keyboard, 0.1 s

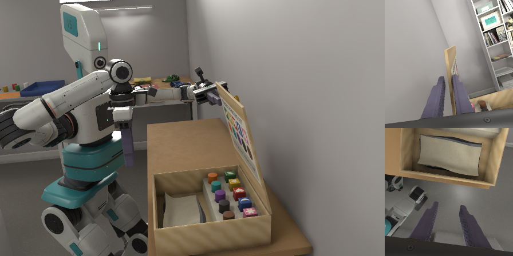R -206 395 890, 0 100 0, 13 0 -99, 46. L 89 287 1098, 24 -3 -97, -95 22 -24, 17. Base. Camera 642, -2 33 94, 100 5 0

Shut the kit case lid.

L> x1
